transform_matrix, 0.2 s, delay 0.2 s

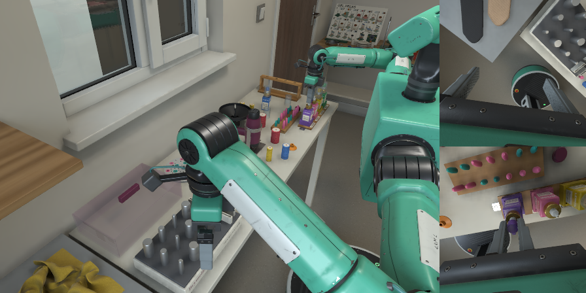R 365 -481 135, 0 1 -100, -21 -98 -1, 17. L 420 555 315, 1 2 -100, 35 -94 -1, 110. Base. Camera 253 912 783, 31 -77 -56, -93 -37 0
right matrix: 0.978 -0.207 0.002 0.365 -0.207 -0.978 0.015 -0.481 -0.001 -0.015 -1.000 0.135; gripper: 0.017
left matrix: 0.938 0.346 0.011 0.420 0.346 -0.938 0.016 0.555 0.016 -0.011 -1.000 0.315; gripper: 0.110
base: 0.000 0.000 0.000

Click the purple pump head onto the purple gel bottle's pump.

right matrix: 0.978 -0.207 0.000 0.365 -0.207 -0.978 0.015 -0.481 -0.003 -0.014 -1.000 0.131; gripper: 0.030
left matrix: 0.938 0.346 0.011 0.420 0.346 -0.938 0.014 0.555 0.016 -0.010 -1.000 0.315
